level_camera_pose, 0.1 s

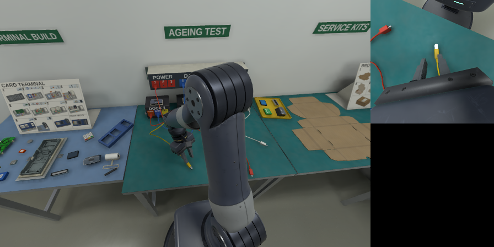R 16 612 342, 29 92 -27, -69 0 -73, 29. Base. Head -6 47. Camera 654, 0 73 68, 100 0 0
R504653336529592473431500427029 B500500500 E500500

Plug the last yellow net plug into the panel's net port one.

R504654334537586464431500427029
